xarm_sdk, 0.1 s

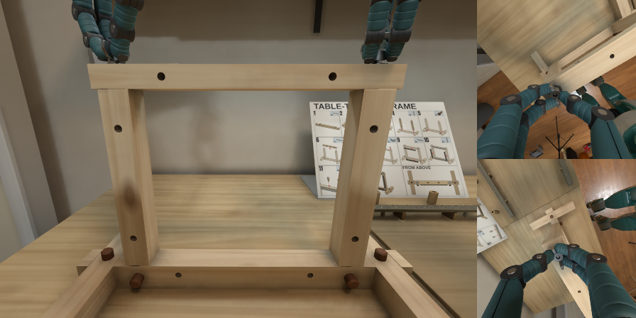R 467 -164 326, 0 0 -100, -91 41 0, 3, tips 0 -11 145, 12 5 145, -12 13 147. L 464 141 326, 0 0 -100, -60 -80 0, 4, tips 0 12 144, 12 -14 147, -12 -5 145. Base. Head 0 15. Camera 201 0 267, 96 0 -27, 0 -100 0
right.set_servo_cartesian([466.5, -163.7, 325.5, 179.8, 0.1, -114.1])
right.set_gripper_position(22)
right.move_thumb(0.0, -11.1, 144.8)
right.move_index(11.5, 5.3, 144.9)
right.move_middle(-11.5, 13.3, 146.8)
left.set_servo_cartesian([464.4, 141.0, 326.1, -179.8, 0.0, -36.8])
left.set_gripper_position(26)
left.move_thumb(0.0, 11.5, 144.1)
left.move_index(11.5, -13.9, 146.7)
left.move_middle(-11.5, -4.9, 145.1)
base.move(0.0, 0.0, 0.0)
head.move(0.0, 15.4)

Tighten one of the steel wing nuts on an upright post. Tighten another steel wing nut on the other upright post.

right.set_servo_cartesian([465.4, -163.7, 325.3, 179.7, 0.1, -142.6])
right.set_gripper_position(0)
right.move_thumb(0.0, 9.0, 134.8)
right.move_index(11.5, -6.6, 138.9)
right.move_middle(-11.5, -4.9, 139.0)
left.set_servo_cartesian([463.5, 141.0, 326.1, -180.0, 0.2, -64.7])
left.set_gripper_position(0)
left.move_thumb(0.0, -6.5, 135.0)
left.move_index(11.5, 5.5, 138.6)
left.move_middle(-11.5, 7.4, 138.9)
base.move(0.0, -0.1, 0.0)
head.move(-0.1, 15.4)
